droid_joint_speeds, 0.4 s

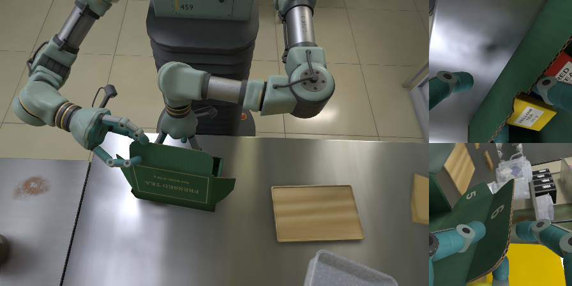R joints 38 39 -20 109 -96 68 167, 527 -108 226, 31 94 -16, 67 -9 73, 36, tips 0 -26 146, 22 13 146, -22 13 146. L joints 84 8 -92 108 -146 109 118, 446 -45 53, 24 -2 -97, 59 80 13, 61, tips 0 38 147, 33 -19 147, -33 -19 147. Torso joints 358. Base. Camera 791 48 789, -45 0 -89, -4 100 2

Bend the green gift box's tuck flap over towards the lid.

[-0.01, 0.00, 0.00, 0.02, -0.01, -0.01, 0.02, 0.85, 0.000, 0.012, 0.000, -0.009, -0.004, 0.000, 0.010, -0.004, 0.000, 0.00, 0.00, 0.00, 0.00, 0.00, 0.00, 0.00, 0.57, 0.000, 0.000, 0.000, 0.000, 0.000, 0.000, 0.000, 0.000, 0.000, 0.000, 0.000, 0.000, 0.000]
